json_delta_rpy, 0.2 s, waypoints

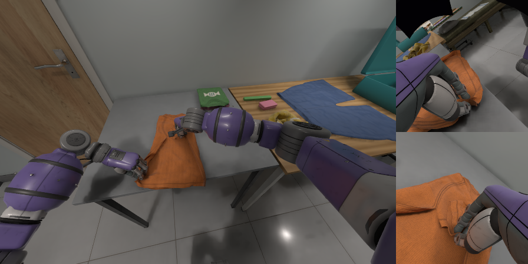R 600 -17 812, 7 7 -99, 97 22 9, 0, tips 15 41 123, 21 54 125, 4 55 124, -13 51 122. L 431 158 805, -10 -22 -97, 22 95 -24, 0, tips 15 -39 123, 21 -55 125, 4 -54 125, -13 -50 121. Base. Head -11 47. Camera 173 -16 1284, 67 -14 -73, -20 -98 0

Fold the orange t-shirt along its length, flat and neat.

{"right": {"position": {"x": -0.5, "y": 3.2, "z": 4.0}, "rotation": {"roll": 0.1, "pitch": 0.5, "yaw": 0.0}, "thumb": {"thumb_x": 0.3, "thumb_y": 3.4, "thumb_z": -1.1}, "index": {"index_x": -0.4, "index_y": -2.4, "index_z": -0.8}, "middle": {"middle_x": 0.0, "middle_y": -0.1, "middle_z": 0.0}, "ring": {"ring_x": 0.0, "ring_y": 0.8, "ring_z": 0.0}}, "left": {"position": {"x": -6.3, "y": 3.9, "z": 7.9}, "rotation": {"roll": 2.0, "pitch": -0.4, "yaw": 1.5}, "thumb": {"thumb_x": -0.1, "thumb_y": -5.8, "thumb_z": -2.0}, "index": {"index_x": -0.4, "index_y": 4.9, "index_z": -1.9}, "middle": {"middle_x": 0.1, "middle_y": 1.0, "middle_z": -0.4}, "ring": {"ring_x": 0.0, "ring_y": 0.1, "ring_z": -0.1}}, "base": {"forward": -0.1, "left": 0.0, "turn_left": 0.0}, "head": {"pan": 0.1, "tilt": 0.0}}
